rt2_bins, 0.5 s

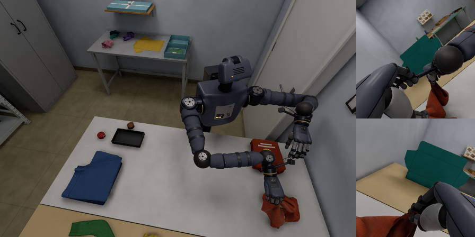R 654 73 1034, 39 20 -90, 88 -35 31, 0, tips 14 40 125, 21 51 126, 2 47 125, -13 47 121, -28 48 109. L 480 177 1182, 35 -23 -91, -76 49 -42, 60, tips 15 -9 125, 21 -84 125, 4 -84 125, -12 -85 121, -27 -87 110. Base. Camera 722 -461 1908, -61 16 -78, 24 97 2

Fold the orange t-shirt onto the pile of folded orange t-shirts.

0 106 96 190 100 115 180 255 128 128 128 128 128 128 128 128 128 128 128 128 128 128 128 128 128 128 128 128 128 96 128 128 128 128 128 128 128 128 128 128 128 128 128 128 128 128 128 128
